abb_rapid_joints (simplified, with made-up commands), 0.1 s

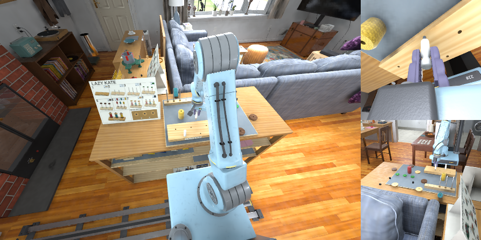R joints -9 32 -15 116 5 39 1, 509 -18 126, 0 0 -100, -45 -89 0, 15. Torso joints 534. Base. Head -10 52. Camera 14 171 715, 61 -11 -79, -18 -98 0
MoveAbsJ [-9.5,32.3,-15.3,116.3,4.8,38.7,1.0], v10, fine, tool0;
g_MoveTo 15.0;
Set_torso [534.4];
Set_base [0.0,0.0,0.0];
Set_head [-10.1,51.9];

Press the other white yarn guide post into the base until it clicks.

MoveAbsJ [-7.3,29.3,-12.5,122.4,3.5,34.3,-5.5], v300, fine, tool0;
g_MoveTo 8.0;
Set_base [0.0,0.3,0.0];
